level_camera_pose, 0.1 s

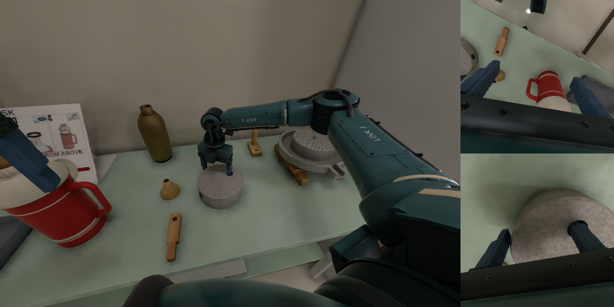R -52 409 412, -1 100 -2, 93 0 -36, 86. L -270 135 98, 0 100 0, -91 0 -41, 110. Base. Head -24 38. Camera 1260, 0 62 79, 100 0 0
R487602353499600498593500464086 L432534275500600500409500459110 B500500500 E500500

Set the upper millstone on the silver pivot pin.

R487600353497600493593500464076
